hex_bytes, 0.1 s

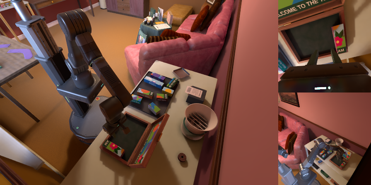R -118 672 304, 0 100 0, -63 0 -77, 42. Base. Camera 768, 0 76 65, 100 0 0

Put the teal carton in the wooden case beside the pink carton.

7516CA7EC7FD8019D1401800800800
